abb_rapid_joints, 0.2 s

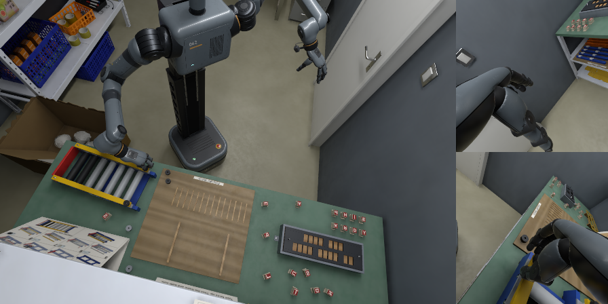R joints -31 37 30 117 79 -80 -59, 322 -463 107, 0 1 -100, 70 71 0, 33, tips 18 24 124, 26 71 125, 6 75 125, -13 41 66. L joints 88 138 -96 128 -100 50 -140, 397 444 324, 0 0 -100, -90 -43 0, 96, tips 17 13 122, 29 -106 123, 6 -107 125, -18 -107 121. Torso joints 798. Base. Camera 855 -434 1178, -32 30 -90, 54 84 9
T_ROB_R: MoveAbsJ [-31.2,36.8,29.7,116.8,79.2,-79.7,-58.7], vmax, fine, tool0;
T_ROB_R: g_MoveTo 32.8;
T_ROB_R: Set_thumb [18.2,23.7,123.6];
T_ROB_R: Set_index [25.7,71.4,124.7];
T_ROB_R: Set_middle [5.6,74.6,124.9];
T_ROB_R: Set_ring [-13.1,40.5,66.3];
T_ROB_L: MoveAbsJ [87.6,138.3,-96.4,128.2,-100.2,50.0,-139.5], vmax, fine, tool0;
T_ROB_L: g_MoveTo 96.0;
T_ROB_L: Set_thumb [16.9,12.7,122.0];
T_ROB_L: Set_index [29.1,-106.0,123.5];
T_ROB_L: Set_middle [5.6,-106.9,124.6];
T_ROB_L: Set_ring [-18.0,-107.0,121.0];
Set_torso [798.4];
Set_base [0.0,0.0,0.0];

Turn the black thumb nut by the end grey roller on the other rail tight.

T_ROB_R: MoveAbsJ [-27.5,39.1,29.2,112.1,79.6,-80.2,-59.2], vmax, fine, tool0;
T_ROB_R: g_MoveTo 33.1;
T_ROB_R: Set_thumb [17.3,22.3,123.5];
T_ROB_R: Set_index [25.7,71.1,125.2];
T_ROB_R: Set_middle [5.6,71.4,124.4];
T_ROB_R: Set_ring [-13.3,40.7,66.3];
T_ROB_L: MoveAbsJ [87.6,138.2,-96.2,128.3,-100.4,50.3,-139.2], vmax, fine, tool0;
Set_base [-0.1,0.0,0.1];
